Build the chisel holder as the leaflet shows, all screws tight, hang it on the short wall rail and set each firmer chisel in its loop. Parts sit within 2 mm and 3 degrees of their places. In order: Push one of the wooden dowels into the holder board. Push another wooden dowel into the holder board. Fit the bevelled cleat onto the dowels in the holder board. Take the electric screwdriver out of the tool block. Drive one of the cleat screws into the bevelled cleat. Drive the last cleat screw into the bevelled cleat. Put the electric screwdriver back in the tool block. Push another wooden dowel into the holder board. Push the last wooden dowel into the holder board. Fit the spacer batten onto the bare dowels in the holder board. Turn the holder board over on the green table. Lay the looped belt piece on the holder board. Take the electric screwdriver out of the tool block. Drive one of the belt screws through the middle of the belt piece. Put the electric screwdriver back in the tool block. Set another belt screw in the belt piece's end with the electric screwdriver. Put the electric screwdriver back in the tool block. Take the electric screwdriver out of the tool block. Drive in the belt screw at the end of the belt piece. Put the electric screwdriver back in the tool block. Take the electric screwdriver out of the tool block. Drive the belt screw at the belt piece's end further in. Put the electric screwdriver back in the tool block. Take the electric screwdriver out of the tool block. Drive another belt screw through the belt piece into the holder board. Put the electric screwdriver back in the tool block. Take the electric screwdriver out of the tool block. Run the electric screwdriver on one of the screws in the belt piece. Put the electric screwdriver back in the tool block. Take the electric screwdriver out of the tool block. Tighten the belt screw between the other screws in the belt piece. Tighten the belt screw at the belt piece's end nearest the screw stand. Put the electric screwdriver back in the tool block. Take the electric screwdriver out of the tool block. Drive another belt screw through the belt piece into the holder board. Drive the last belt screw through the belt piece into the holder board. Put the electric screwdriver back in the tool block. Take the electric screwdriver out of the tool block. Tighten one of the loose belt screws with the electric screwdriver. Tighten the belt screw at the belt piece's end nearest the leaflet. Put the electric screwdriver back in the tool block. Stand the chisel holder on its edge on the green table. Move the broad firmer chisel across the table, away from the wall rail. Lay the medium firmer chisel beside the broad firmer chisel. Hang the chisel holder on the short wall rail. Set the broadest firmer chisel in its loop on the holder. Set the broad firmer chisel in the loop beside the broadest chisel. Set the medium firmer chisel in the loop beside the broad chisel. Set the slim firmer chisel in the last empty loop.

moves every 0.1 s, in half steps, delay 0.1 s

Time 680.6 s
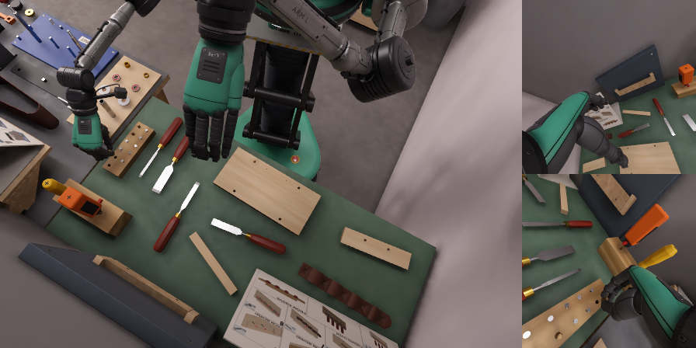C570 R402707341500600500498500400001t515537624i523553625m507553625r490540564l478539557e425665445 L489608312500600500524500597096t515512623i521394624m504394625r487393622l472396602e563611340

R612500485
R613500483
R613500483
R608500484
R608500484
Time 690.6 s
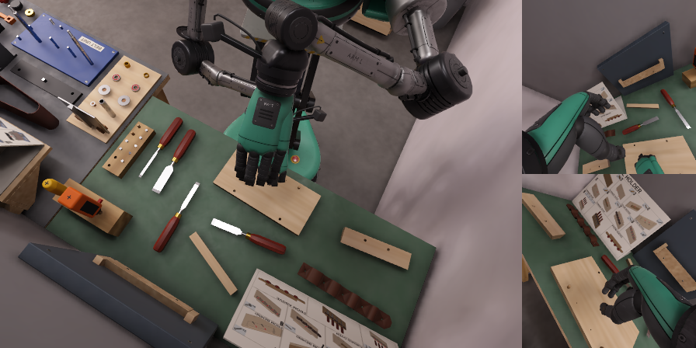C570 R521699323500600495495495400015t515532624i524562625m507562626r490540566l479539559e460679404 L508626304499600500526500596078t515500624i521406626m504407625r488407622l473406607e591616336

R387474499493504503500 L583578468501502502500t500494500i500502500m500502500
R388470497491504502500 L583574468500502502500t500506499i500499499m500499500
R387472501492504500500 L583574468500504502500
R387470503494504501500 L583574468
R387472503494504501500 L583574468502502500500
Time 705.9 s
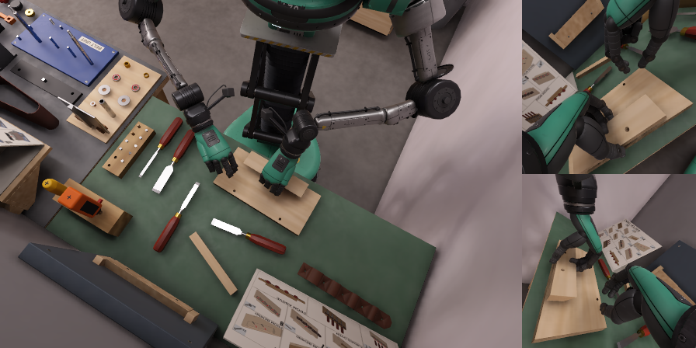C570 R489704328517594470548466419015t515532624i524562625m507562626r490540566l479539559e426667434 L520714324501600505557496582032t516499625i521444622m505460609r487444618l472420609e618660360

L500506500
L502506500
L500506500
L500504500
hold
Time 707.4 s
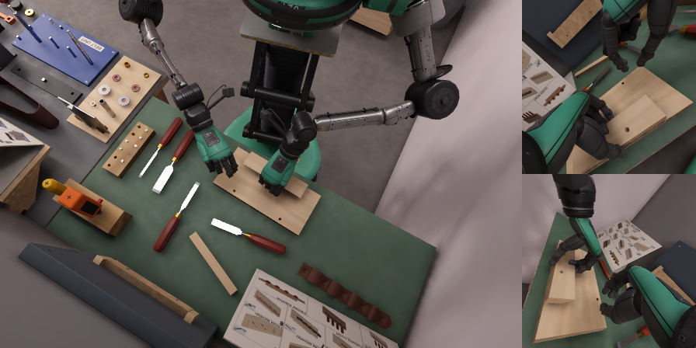C570 R489704328517594470548466419015t515532624i524562625m507562626r490540566l479539559e426667434 L520716324501600505557496582032t516500625i521445622m506461609r487444618l472420609e617661360

Lt499509499i500492499m499498500r500492500
Lt497511499i499492500m499497501r501491499
Lt497506499i499492499m500497501r502492498
Lt498508498i500492500m500497502r500493500
Lt500504499i501497500r499497502
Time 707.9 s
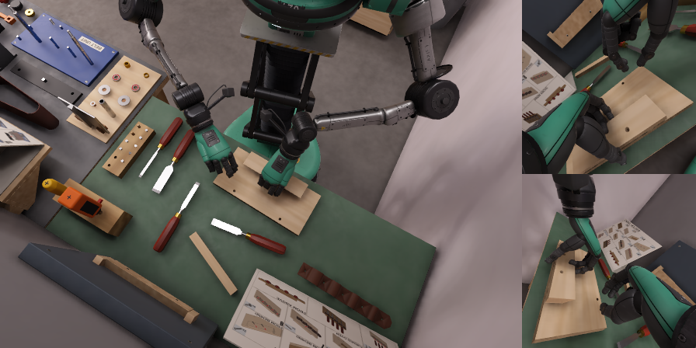C570 R489704328517594470548466419015t515532624i524562625m507562626r490540566l479539559e426667434 L520716324501600505557496582045t513509624i521437621m505460609r488436617l473420609e618661360

Lt501502500m499498504r499500502
hold
Li500501500m499499504
hold
hold
Lm500498502
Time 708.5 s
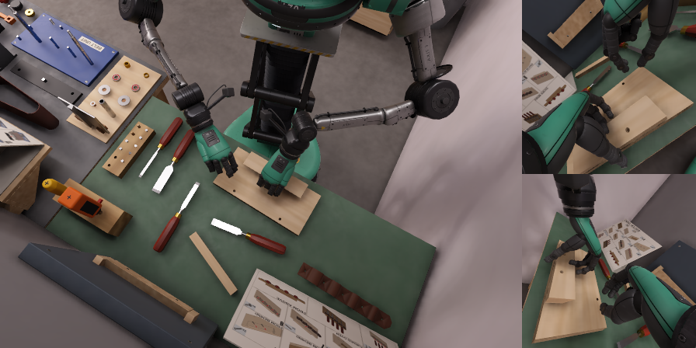C570 R489704328517594470548466419015t515532624i524562625m507562626r490540566l479539559e426667434 L520715324501600505557496582049t514511623i522434621m505460611r487434619l473420609e617661360

Lm500497501
Lm500497500
L501498502m500497500
L501478502
L500458500m500499500
L498464500t500498501i500501502m500502500r500501501
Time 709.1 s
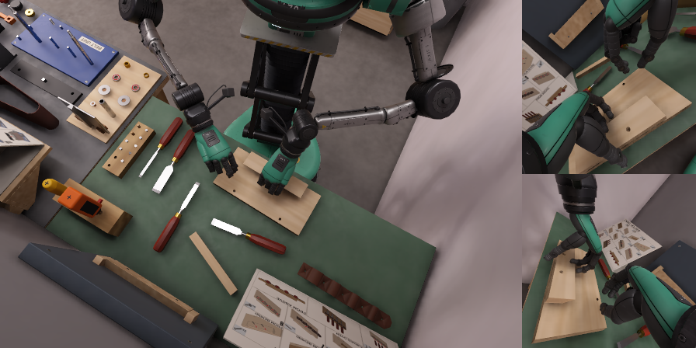C570 R489704328517594470548466419015t515532624i524562625m507562626r490540566l479539559e426667434 L520713325501600505557496582050t514511623i521434621m505458610r487434619l473420609e618660360

Lt499497501i500503502r500501502
L500498500m500502500r500501502
Lt500498501i500500502
L503498503t502497501i500496502m499483515r500500501l500502500
L516490520t502495500i500501501m499485515r500503501l500504500
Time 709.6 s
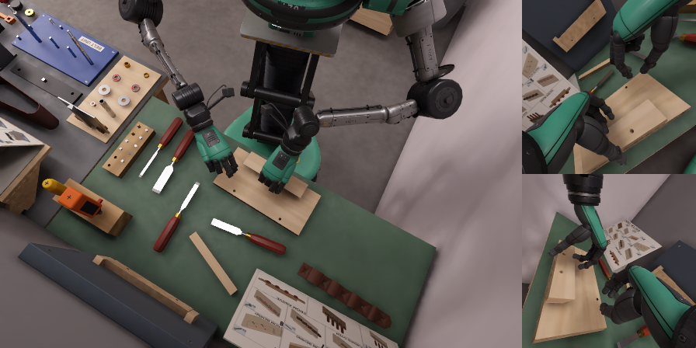C570 R489704328517594470548466419015t515532624i524562625m507562626r490540566l479539559e426667434 L520709324501600505557496582046t513508624i522436625m505459611r487435621l473420609e618659359

L527484535t501496500i499504500m499490510r500504501
L522486528t500497499m500501502r500505500l500504500
Lt500496499i500504500m500504500r500506500l500504500
Lt500495500i500504500r500506500l500504500
Lt500493500i500504500m500502500r500505500l500504500
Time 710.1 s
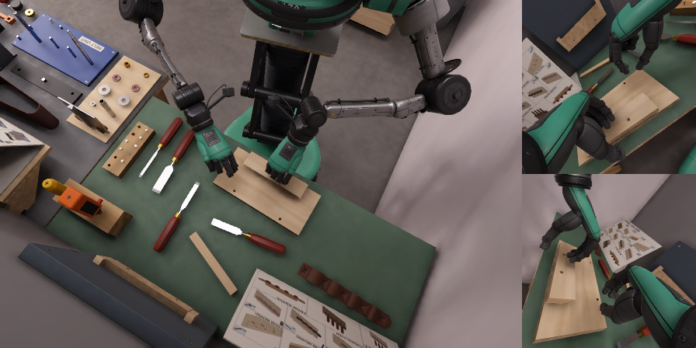C570 R489704328517594470548466419015t515532624i524562625m507562626r490540566l479539559e426667434 L524707330500600505557496582042t515501624i521440625m504448625r487441622l472426609e623658361

Lt500493500i500504500r500506500l500505500
Lt500493500i500504500r500505500l500505500
Lt500491500i500505500l500505500
Lt500489500i500505500l500506500
Lt500489500i500504500l500506500
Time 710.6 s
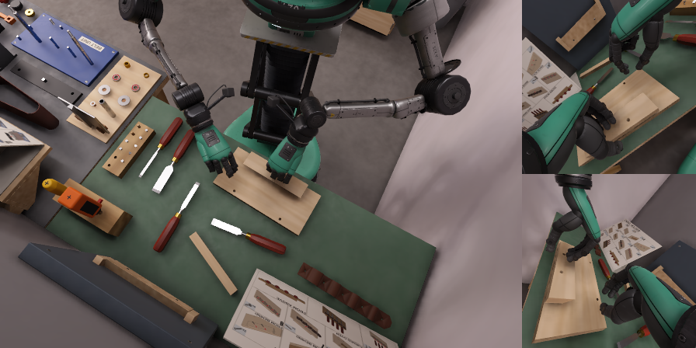C570 R489704328517594470548466419015t515532624i524562625m507562626r490540566l479539559e426667434 L524707329501600505557496582026t515489624i521446625m504450625r487449622l472434609e623658361

Lt500490500l501506500
Lt500491500l501506500
Lt500491500l500506500
Lt500492500l500506500
Lt500492500
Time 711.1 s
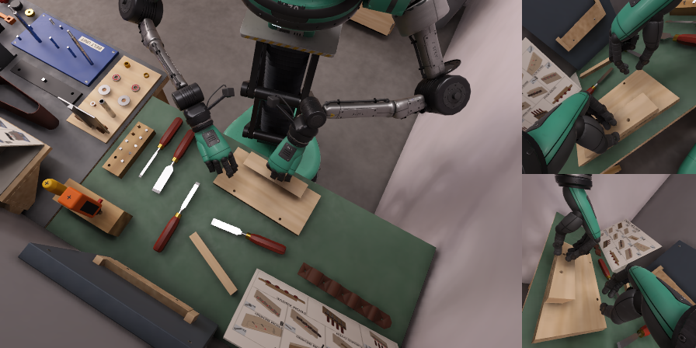C570 R489704328517594470548466419015t515532624i524562625m507562626r490540566l479539559e426667434 L524707329501600505557496582009t515474624i521449625m504450625r487449622l472444610e623658361

Lt500493500
Lt500494500
Lt500494500
Lt500494500
Lt500495500
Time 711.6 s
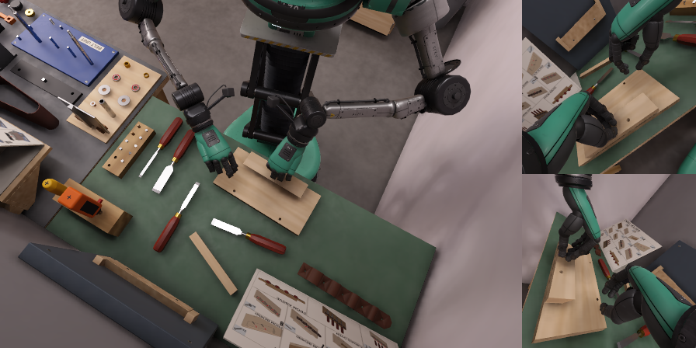C570 R489704328517594470548466419015t515532624i524562625m507562626r490540566l479539559e426667434 L524707329501600505557496582000t515463624i521449625m504450625r487449622l472447610e623658361

Lt500495500
L500508500t500495499i500503499m500501500
L500522500t501483493i499510496m500504498e498500500
L500532500t504470485i498518492m501508496
L502528499t506462476i498523488m501511494
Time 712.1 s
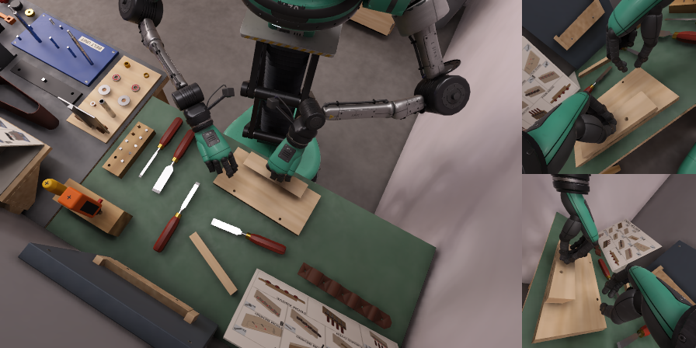C570 R489704328517594470548466419015t515532624i524562625m507562626r490540566l479539559e426667434 L524710329501600505557496582000t515457624i521449626m504451625r487449622l472447610e622658361

L501522502
L501524502502500499500
L503530503t507467479
L503534503i498522488
L505540503
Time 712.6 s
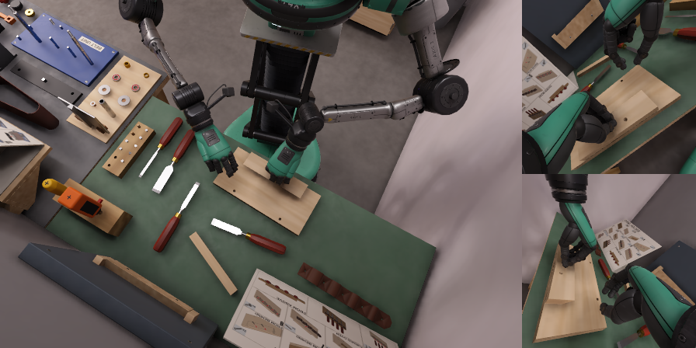C570 R489704328517594470548466419015t515532624i524562625m507562626r490540566l479539559e426667434 L523713329500600504558497582000t513453622i521451625m504452624r487449622l472447610e622659362

L505546505
L507548506i498520489m501509495
hold
hold
hold
hold
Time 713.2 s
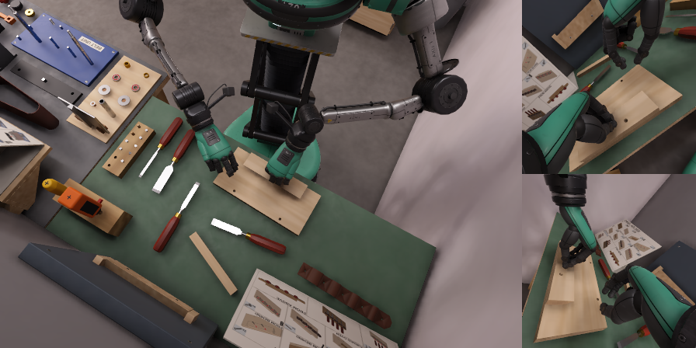C570 R489704328517594470548465419015t515532624i524562625m507562626r490540566l479539559e426667434 L523714328499600503558498582000t513453622i521453624m504452624r487449622l472447610e622660362

hold
L508512508
L508482508
L503458505
R500498500 L500438500
L500436502t506473484i498519490m501508495
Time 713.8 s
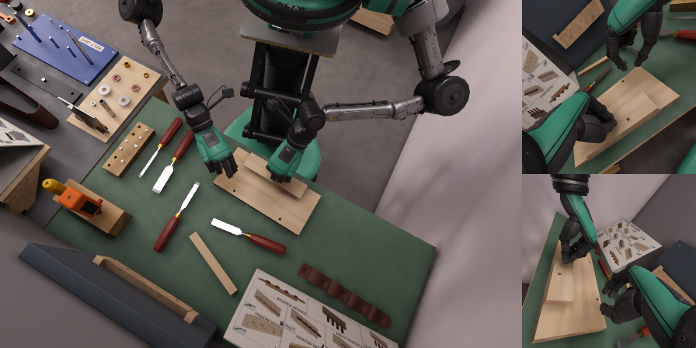C570 R489704327518594471548466419015t515532624i524562625m507562626r490540566l479539559e426667434 L524708329501600506557495582000t513452622i521450625m504451624r487449622l472447610e623659362

L500442502
L499464498t507468479i497522488m500510494e499484487
L500488498
Li497523488
Lt507469480
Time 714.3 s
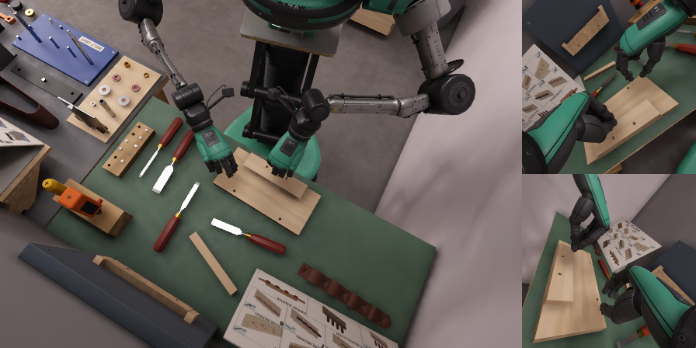C570 R489704327517594470548466419015t515532624i524562625m507562626r490540566l479539559e426667434 L524699329501600506557495582000t513451621i522450625m504451624r487449622l472447610e623655359

hold
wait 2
Rt500499501i500502501
Rt500490502i500513503m500507501r500499505l500500501
Rt500475502i499528502m499520502r499501524l501498514
Rt500464499i498533499m498531502r496527549l499509538
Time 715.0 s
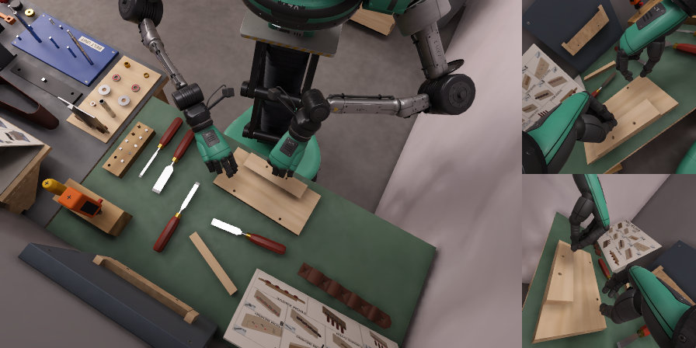C570 R489704328517594470548466419021t515529625i524566627m507564626r490539567l479539560e426667434 L524699329501600506557495582000t513451621i522451625m503451624r487449622l472447610e623655359

Rt500467497i497529496m498531500r497558548l493542546
Rm498522498r499558527l491562527
Rm499513497r501534506l495549504
Rr501515498l500523494
Ri500501500r500509498l501509495
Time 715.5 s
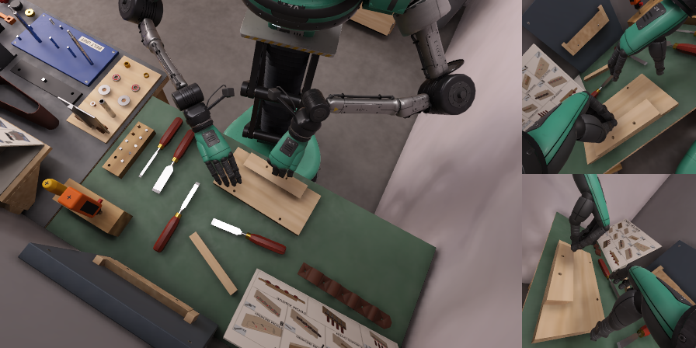C570 R489704328517594470548466419096t515489623i521605624m504604626r488598623l471594607e426667434 L524699329501600506557495582000t513451621i522451625m503451624r487449622l472447610e623655359

Rl500505497
R494490499500502500500t500508501i500493501m500496500r500497500l500501500
R474456490504508499500t500513501i500488501m500491500r500490500l500495503
R453422481506516499500t500508501i500490500m500488500r500488500l500493504
R444404477506520499500t500506500i500494499m500495500r500496500l500493503
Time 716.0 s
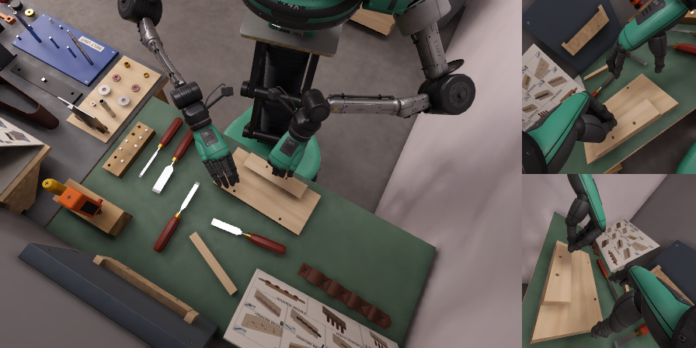C570 R487700327517594471546466418089t515496624i521597627m504602625r488601622l472601604e425666433 L524699329501600506557495582000t513451621i522451625m503451624r487449622l472447610e623655359

R444402477508520500500t500504500i500499499m500495500r500495500l500498501
R442400476508520502500t500505500m500498500l500497501
R440404476508520502500t500513500i500495500m500495500
R436410473508522500500t500502500i500498500m500499500
R431418472508526500500t500497500i500501500m500499500l500499501
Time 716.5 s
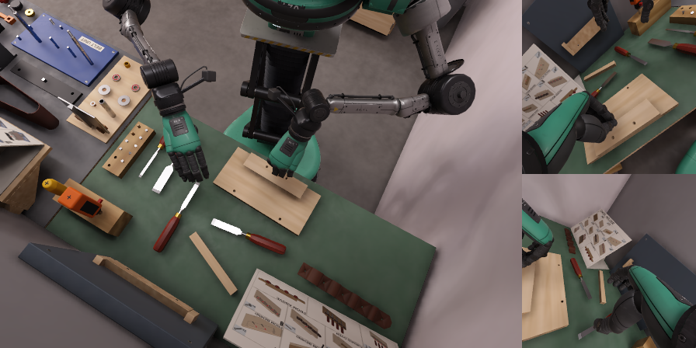C570 R472675321512596475530472409071t515506624i521591625m504593625r488592622l472593607e419658427 L524699329501600506557495582000t513451621i522451625m503451624r487449622l472447610e623655359

R421434467510530500500l500501500
R412452463512532501500l501500500
R405476459512534501500
R399492458512536501500t500499500
R395500457512538501500
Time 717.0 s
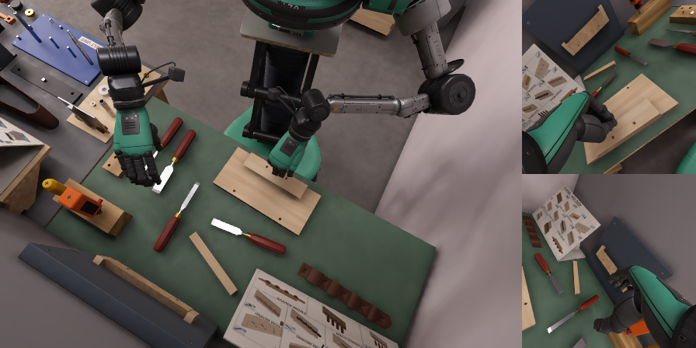C570 R450660312506598482505481402073t515503624i521591625m504592625r488592622l473593608e418652417 L524699329501600506557495582000t513451621i522451625m503451624r487449622l472447610e623655359

R395500457512538503500l499500500
R393500457514538503500
R395500455514536503500
R395502455512536503500
R399504458512536503500
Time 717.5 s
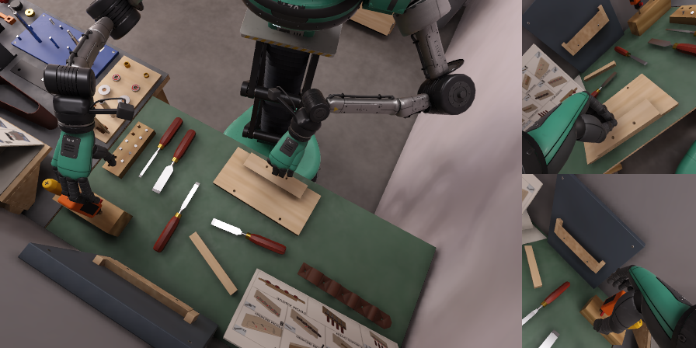C570 R422660302502600493472494404074t515502624i521591625m504592625r488592622l472593608e420648406 L524699329501600506557495582000t513451621i522451625m503451624r487449622l472447610e623655359

R419516467510530502500
R444524477506520501500
R472520487501510502500
R491508496
hold
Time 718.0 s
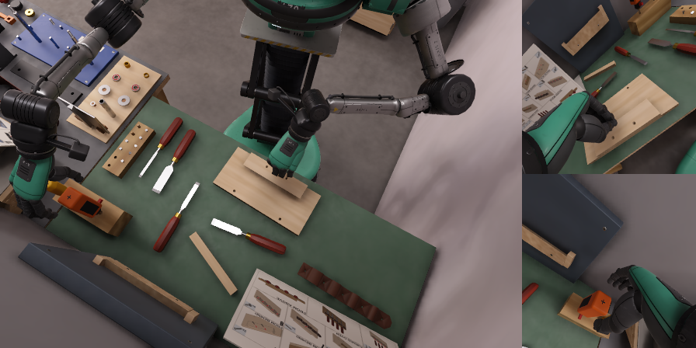C570 R404664295501600501451501413074t515502624i521591625m504592625r488592622l472593608e423643396 L524699329501600506557495582000t513451621i522451625m503451624r487449622l472447610e623655359

hold
hold
R502532499
R502564499
R502574499498500500500
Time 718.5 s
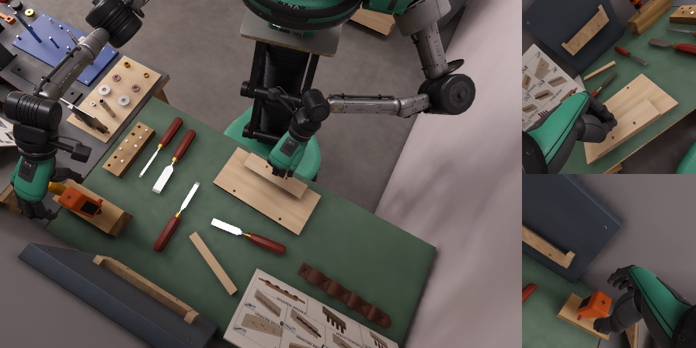C570 R404666294500600500451500413074t515502624i521591625m504592625r488592622l472593608e424644396 L524699329501600506557495582000t513451621i522451625m503451624r487449622l472447610e623655359

R500562500
R500558500
R500556500
R502544500
R500532500
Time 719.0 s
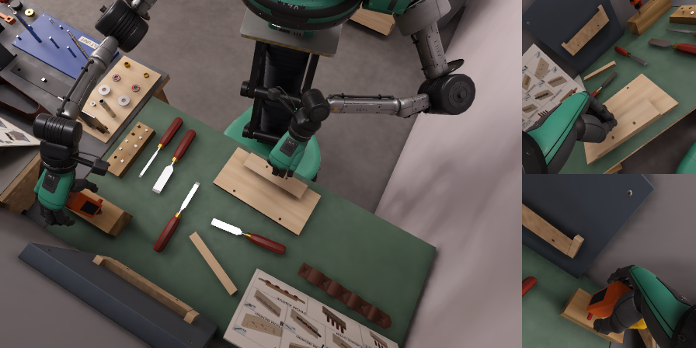C570 R404683294501600499451500413074t515502624i521591625m504592625r488592622l472593608e425650399 L524699329501600506557495582000t513451621i522451625m503451624r487449622l472447610e623655359

R500516502
R500506502
hold
hold
Ri500497500m500497500r500497500l501493502
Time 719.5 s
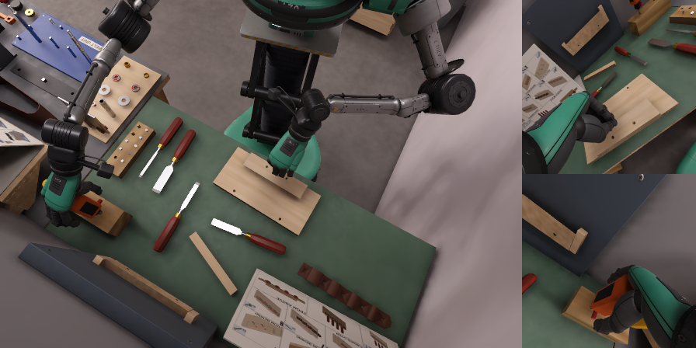C570 R404687294500600499451499413074t515502624i521591625m504592625r488592622l472593608e426652400 L524699329501600506557495582000t513451621i522451625m503451624r487449622l472447610e623655359

Ri500495500m500495500r500495500l501491501
Ri500495500m500495500r500495500l500492501
Ri500495500m500495500r500495500l500495500
Ri500495500m500495500r500495500l500495500
Ri500495500m500495500r500495500l500495500
